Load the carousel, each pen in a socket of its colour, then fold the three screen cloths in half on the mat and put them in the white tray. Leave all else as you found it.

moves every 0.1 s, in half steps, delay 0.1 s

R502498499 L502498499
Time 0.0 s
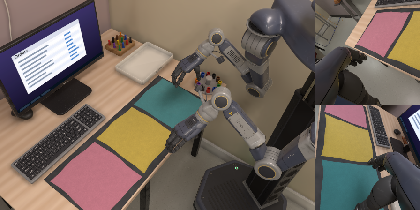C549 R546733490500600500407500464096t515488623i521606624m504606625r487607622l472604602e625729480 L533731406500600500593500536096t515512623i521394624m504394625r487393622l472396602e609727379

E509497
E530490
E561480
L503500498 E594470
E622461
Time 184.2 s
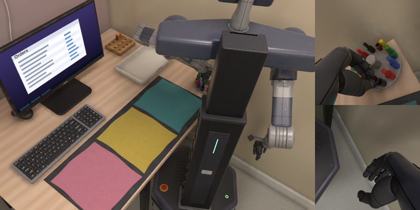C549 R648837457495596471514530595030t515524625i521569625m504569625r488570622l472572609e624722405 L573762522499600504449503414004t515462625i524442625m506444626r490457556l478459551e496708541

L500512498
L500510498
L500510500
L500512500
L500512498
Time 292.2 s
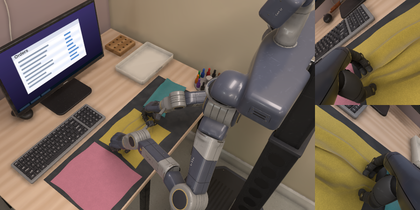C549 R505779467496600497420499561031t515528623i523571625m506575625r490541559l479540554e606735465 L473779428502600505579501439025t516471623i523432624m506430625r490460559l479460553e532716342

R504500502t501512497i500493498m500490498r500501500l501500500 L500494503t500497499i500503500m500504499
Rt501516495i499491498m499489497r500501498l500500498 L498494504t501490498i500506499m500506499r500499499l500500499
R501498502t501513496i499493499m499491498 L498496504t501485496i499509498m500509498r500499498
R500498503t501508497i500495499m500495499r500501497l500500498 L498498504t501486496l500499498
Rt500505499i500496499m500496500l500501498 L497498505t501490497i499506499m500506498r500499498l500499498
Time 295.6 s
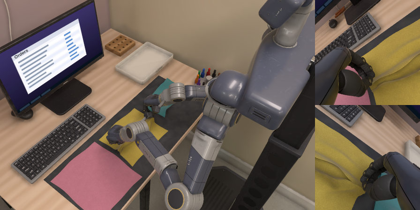C549 R504768468497600496420500561000t516547621i523554624m506552622r490543556l478541551e603734465 L472768429502600505579501439000t516453620i523447624m506449622r490457556l478458551e528714341

R502490499t499496503i501498501m500500503r501497510l501498509 L502490499t499504503i500503500m500500502r500502509
hold
Ri501496501m500499502r500498509 Lt500498499i499504499m500501499r500499498l501499499
Rt500501500i499497499m500499500r500500503 L503498500m500501499r500500497l501499498
Rt500503499i499496498m500498499r500500498l500500498 Lr500500497l501500497
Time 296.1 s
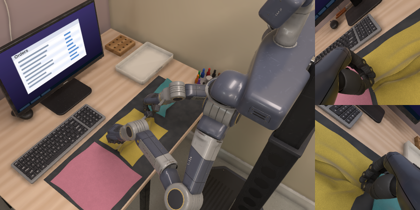C549 R504767468497600496420500561000t515543624i524553626m506552625r490540566l479539559e603734465 L472766429502600505579501439000t516457624i524448626m506449624r490459564l479461558e528713341

Rm500498499r500500497 Lm500501500r500500497l500500497
hold
Rr500501498l501501498 Lr500499498
Rr500501498 Ll500499499
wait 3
Rt500503499i500500499
hold
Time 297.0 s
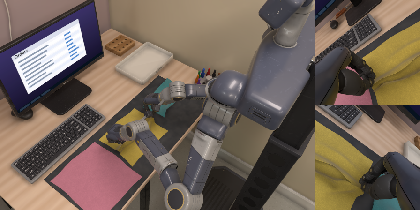C549 R504767468497600496420500561000t515542624i524549625m506551625r490541562l479540556e603734465 L472766429502600505579501439000t516458624i523449626m506449625r490459561l479460555e528713341

hold
Ri500501500
hold
hold
Ri501501500
hold
hold
Rt499503499
Rt499502499
Rl500499500
Rr500500501
Rt500503499
Rr499500500
hold
Rr500500499l500501499
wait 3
Rt499501499i501503501m500501500 Lt500499500i500500499m500499500
Rt499489501i503516503m501512502r500500501l500500501 Lt499511502i501489502m501487502r500500502l500500501
R501502502t499472501i502531502m501525502r500500502l501498503 L501502502t499526502i503472502m501474502l500500502
R500508500t500465500i501536500m500533500r500501503l500499504 L500508503t500532501i502468500m500467500
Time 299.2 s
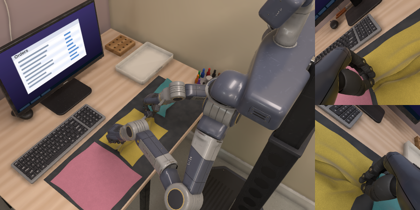C549 R504767468497600496420500561004t514537624i525556627m506557626r490541562l478540555e603734465 L472766429502600505579501439004t515462625i524443627m506443626r490459562l478460555e528713341

R497516503i500524498r500500502l501499503 L498516504t500526499i499478499r500500502l500500502
R494520502i498513497r500500502l500500502 L497524505i498488498r500500502
R494524502 L496526508l500500502
R494526502t500499500i498501499r500499501 L498526507r500500502
R495524504t501500501m500501500r500499501 L498526507
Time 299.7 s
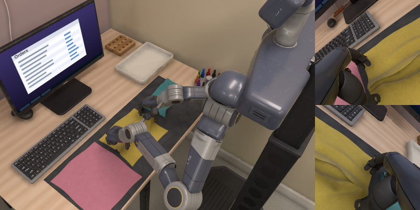C549 R502772468497600496420500561066t514506624i524588626m506586625r490541565l479539559e602734465 L470772431502600505579501439064t515493624i524414626m506414625r490459564l478460558e527715343

R497520503 L498524504r500501501l501501501
R498518501 L498520501r500501501
R500516500t500501500 L500516503
R503514500 L501514502
R503512500 L503512500
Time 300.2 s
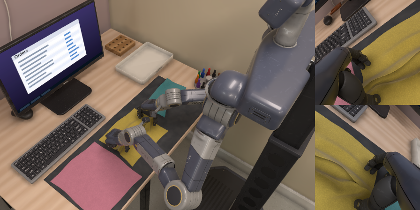C549 R501778469497600496420500561065t515507625i524587625m506587625r490540566l479539559e602734465 L469778432502600505579501439065t515493624i524414626m506414625r490460566l479461560e528717345

R503508500 L503508500500498500500
R503506500 L503506500m500499500
hold
hold
Lm500499501
Rt500504500i500498500m500498500 Lt501495501i500501500m500502501
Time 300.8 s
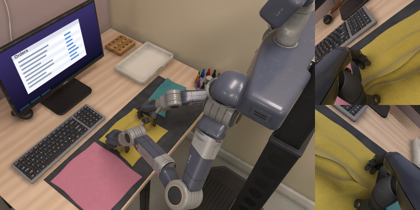C549 R501779469497600497420499561065t515507625i524587625m506586625r490540566l479539559e602733465 L469779432502600505579501439065t514494624i524414626m506414625r490460566l479461560e528718346

Rt501516499i499492500m500492500r500500498l500500498 Lt502484500i499506500m500507500r500500498l500500498
Rt501527496i499487499m500487498r500500497l501500497 Lt502474497i499511499m500512498r500500497
Rt502529495i499486499m500485498 Lt502469496i499513499m500514498l501500497
Rt501522495i500487498m500485497r500500497l501501497 Lt503468494i499512499m500513498r500500497
Rt500507499i500491499m500490499r500500497 Lt502478496i500509499m500509499r500500497l501499497
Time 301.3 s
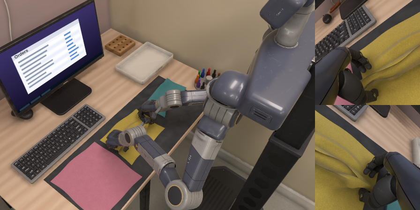C549 R501779469497600496420500561027t516532621i523575625m506574623r490540563l479539557e602734465 L470779431503600504580500439037t515478624i523425625m506426623r490460563l479461557e528717346

Rt499498502m500495501l500500498 Lt501493499i500507499m500506500
Rt499494503i500496500r500500497l500500498 Lt499504502r500500497l500500498
Rt499494503m500500502l500500498 Lt499507502i500503500m500501501r500500497l500500498
Rt500495501r499501498l500501498 Lt499507502m500500501l500500498
Rt500495501i500500501m500500501l500500499 Lt499506501i500502500m500499501
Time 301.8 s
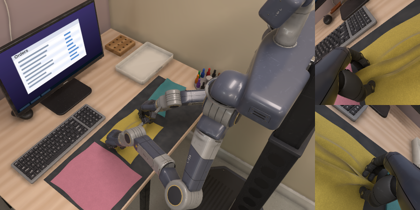C549 R500779469497600496421499561021t516532623i523568624m506567624r491540559l479540553e602734465 L469779432502600505580502439020t516466622i523430625m506433624r491460559l479460554e528718346

Rt500491501i500505501m500504501r500500502l500500502 Lt499509502i501498501m500495502r500500502l500500502
Rt499487501i500509501m500509501r500499506l500499505 Lt499515502i501493501m500491502r499499505l500501503
Rt499487501i500510500m500511501 Lt499516502i501491501m500489502r499500505l500501503
Rt499487501i501509500m500511501r500500503 Lt500516501i500491500m500489501
Rt500489501i501506500m501510501r500500502l500500502 Lt500516501i500495500m500490501r500500502l500500502
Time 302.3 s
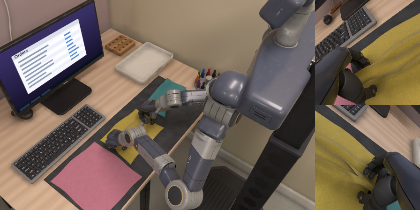C549 R501779469497600496420500561041t515520624i523578625m506574624r490540564l478539558e602734465 L469779432502600505580502439038t515477623i524422626m506426625r490460563l479461556e528718346

Rt500490500i500501500m501508501r500500502 Lt500515501i500499500m500491501r500500502
Rt500491500m501507501l501500502 Lt500514501r500500502
Lt500513501i500501500m500494501r500500502l501500502
Ri500499500 Lt500512501
Rt500504500i500498500m500501501 Lt500501500m500499500
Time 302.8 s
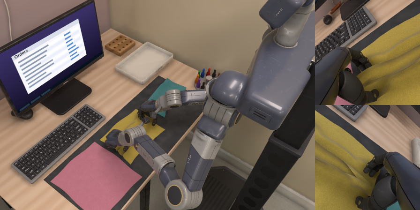C549 R501779469497600496421500561052t515512624i523579625m507579624r490540566l479539560e602734465 L469779432502600505579501439050t515485624i524421626m506419625r490460566l479461559e528718346

Rt501517498i500493499m499494499r500501498l500500498 Lt501488498i499506499m500506499r500500499
Rt502528495i499488498m499489498r500500497 Lt502477495i499511498m500512497r500500497l500500498
Rt502530493i499487498m499486497l501500497 L503506497t502470493i499514498m500516497
Rt502522494i499488498m500486497r500500497l501500497 Lt502474493i499511498m500514497r500500497l501500497
Rt501511498i499491499m500490499r500500497 Lt501485496i499509499m500510499r500500497l501499497
Rt500499502i500495500m500496501r500500497l500500498 Lt500499501i500507499m500504500r500500497
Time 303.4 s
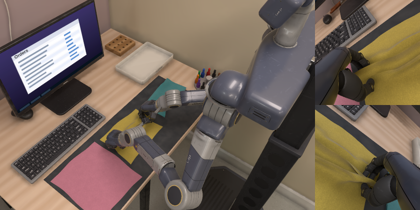C549 R500780469497600496420500561005t517544618i523565623m506563621r490540562l479539556e602734465 L469780432502600505579501439007t517456618i523433624m506434622r490460563l479461556e528718346

Rt499495504r500500497l500500498 Lt499504503i500505500m500502501r500500497l500500498
Rt499493503m500500501l500500498 Lt499507504i501502500m500500501r500500497l500500498
Rt499494502i500498500m500501501 Ll500500498
Rt499493502i500500501m500502502r500500502l500500502 Lt499505502i500501500m500500501r500499497l500499498
Rt499493502i501504501m500504502r500501507l500500506 Lt500497499i500504500m500503500r500499499
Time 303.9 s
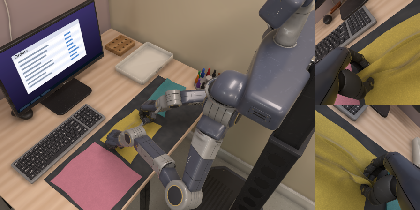C549 R501779469497600496421500561010t516538622i523563624m506561623r490540559l479539553e602734465 L469780432502600505579502439008t516460621i523438624m506436623r490460559l479460553e528718346

Rt500502500i500501500m500500501r500501505l500500505 Lt501489496i499507499m500507499r500499499l500499499
Rt501512497i500496499m500496499r499501501l500501500 Lr500499499l500499499
Rt501517495i499493498m500494498r500500497 Lt500493498
Rt502519492i499491497m500491496 Lt501488495i499510497m499507497r499499499
Rt502515493i499491497m500491496r500500497l501501498 Lt501486494i499511497m499508497r499499499
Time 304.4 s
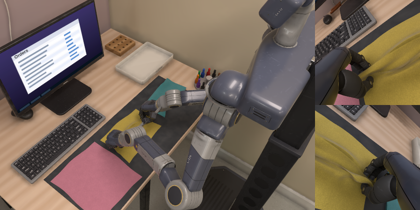C549 R501779469497600496420500561002t516544621i523562624m506560623r490540563l478540557e602734465 L469780432502600505579502439001t516456620i523440624m506439623r490459557l478459551e528718346

Ri499492498m500492497r500500497l501501498 Lt502485494m499509497
Rl500501498 Lt502485493i498512496m500509497r500498499
Rt502514494i499492498m499492497r500501497l500500498 Lt501484493m500510497
Ri499491497m499491497l500500498 Li498513496m500510496
Rt502515493
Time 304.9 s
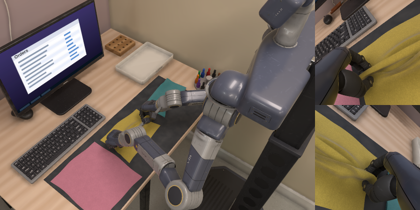C549 R501779469497600496420500561000t516546620i523560624m506558623r490541559l479541554e602734465 L469779432502600505580502439000t517455621i523440625m506440624r490457556l478459551e528718346

Ri499490497r499501498l500501498 Lt502483492i498513495m499511495
Rm500491496 Lt502482492i498513495
R503500500 L504502499
R503496500t502516493r500501499 L504498499
R502488499m499490496 L506490498
R502480499i498490497r500501500 L506480498
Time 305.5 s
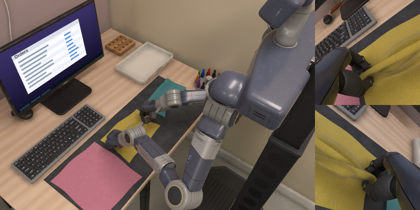C549 R501779469497600496420500561000t517547620i523559624m506557623r490542556l478542551e602734465 L469779432502600505579501439000t517455621i524441625m505441624r490457556l478459551e528718346

R503472500t501517492i498489496 L506472498i498513495
R503470500i498488496m500490495 L505470496
R504472499 L506470495499500498500
R507472497499500498500 L509472495
R511472494496500495500 L513472494497500497500
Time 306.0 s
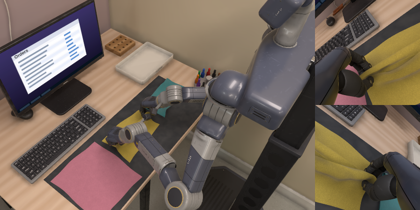C549 R501772468497600496420500561000t517547621i523560625m505556624r490543556l478542551e602733465 L471772431503600504579500439000t517456621i524441625m505441624r490457556l478459551e528716344

R515474490495500494500 L517472489495500494500
R518474488494500492500 L521474485492500491500
R521474485494500492500 L525474483492502491500e484478487
R523474484492500491500 L525474483492502491500e484478487
R524474485491500489500 L525476483491500489500e487482490
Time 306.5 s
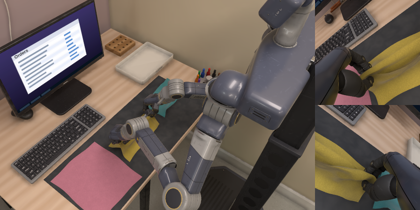C549 R506765465504600491421509561000t517547621i523560625m505556624r490543556l478542551e601733465 L476765427510600499579492439000t517456621i524441625m505441624r490457556l478459551e526712340

R523474484491500489500 L525474483491500489500e488484492
R521476485492500491500 L525474483492500491500e488484492
R524476485492500491500 L525474483492500491500
R524474485494500489500 L525474483491500489500
R524474485494500489500 L526476484491500489500
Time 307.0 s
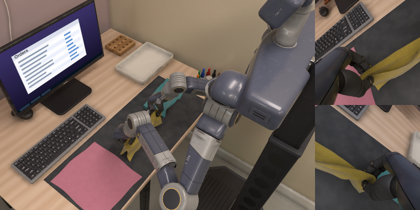C549 R512758460513598483422521559000t517547621i523560625m505556624r490543556l478542551e599733464 L482758421519598492578480440000t517456621i524441625m505441624r490457556l478459551e523707337

R523474487491500489500 L525476483492500491500
R521476485491500489500 L525476483492500491500
R521476485492500491500 L522476482491500489500
R520480486494500492500 L520480486492500491500
R514486491 L515486490
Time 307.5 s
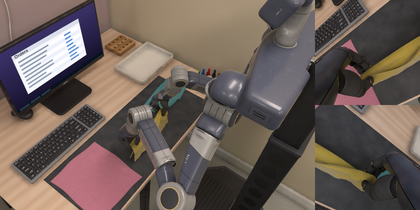C549 R518751456522595477425532558000t517547621i523560625m505556624r490543556l478542551e596731462 L489752416528595484575468442000t517456621i524441625m505441624r490457556l478459551e521704336

R509492498497500497500 L509490495497500497500
hold
R503500500
hold
hold
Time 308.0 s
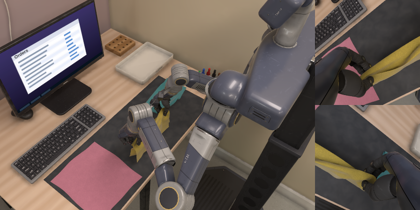C549 R519750455524594475426534557000t517547621i523560625m505556624r490543556l478542551e595731462 L490750415530594483575465443000t517456621i524441625m505441624r490457556l478459551e520702336

R503498500
hold
R504498502 L504500502
hold
hold
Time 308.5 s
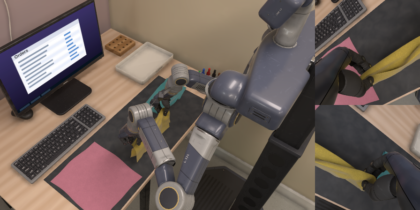C549 R520750455524594475425534557000t517547621i523560625m505556624r490543556l478542551e595731462 L490750416530594483575465443000t517456621i524441625m505441624r490457556l478459551e520703336

hold
hold
hold
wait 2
R501502502 L501502502
R500508503 L500506503
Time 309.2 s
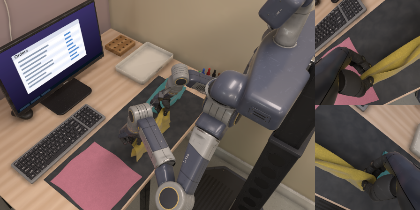C549 R520750455524594475425534557000t517547621i523560625m505556624r490543556l478542551e595731462 L490750416530594483575465443000t517456621i524441625m505441624r490457556l478459551e520703336

R498516504 L498514504
R497520505 L495520504
R497524505 L492524506
R495526507 L494524508
R492524509 L492524509
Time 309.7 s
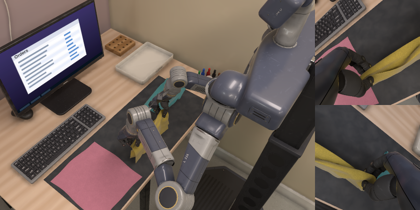C549 R518756456524594475426534557000t517547621i523560625m505556624r490543556l478542551e596732463 L488756417530594483574465443000t517456621i524441625m505441624r490457556l478459551e520705338

R490520510 L489520509
R487516513 L486516511
R484514515 L483514514
R481512515 L483512517
R481510515 L483512517
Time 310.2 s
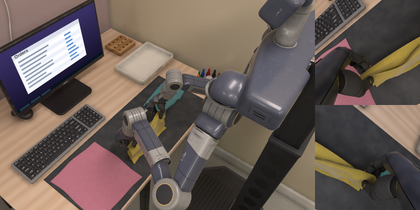C549 R514761460524594475426535557000t517547621i523560625m505556624r490543556l478542551e594731463 L484761420530594483574465443000t517456621i524441625m505441624r490457556l478459551e517707342

R483510517 L481510515e481498515
R483512517 L481510515e481498515
R483512514 L481512515e484502515
R484514515 L484514515e487504516
R484514515 L484514515
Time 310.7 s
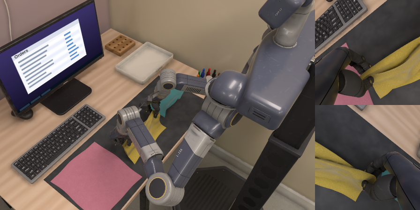C549 R509764463524594475426535557000t517547621i523560625m505556624r490543556l478542551e592730464 L479764424531594483574465443000t517456621i524441625m505441624r490457556l478459551e513707345

R484516515 L483516514
R486516514 L483516514
R486516514 L484516513501500502500
R483516514 L484516513
R483516514 L486516514
